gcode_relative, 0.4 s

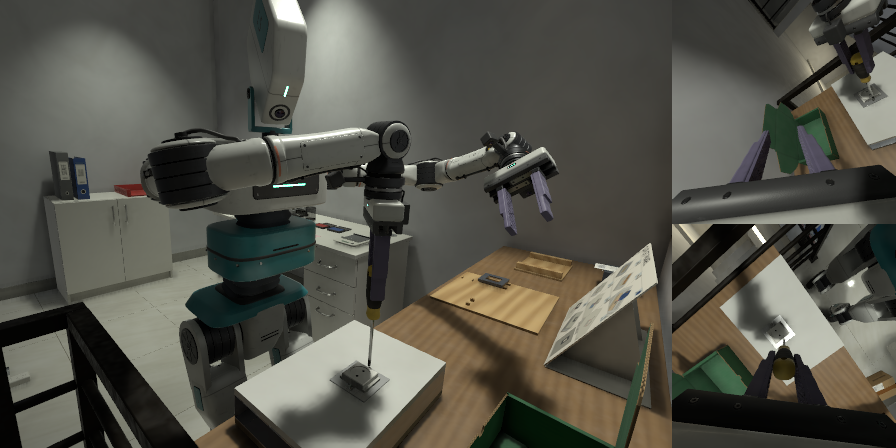R 460 -53 1050, 0 0 -100, -71 70 0, 33. L 639 140 1183, 39 -78 -48, -81 -5 -58, 50. Base. Camera 784 -521 1296, -66 72 -23, 73 68 4

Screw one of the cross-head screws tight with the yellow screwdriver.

T1 G91 G1 X0.0 Y-0.3 Z-8.0 A0.0 B0.0 C-2.0 S22.6
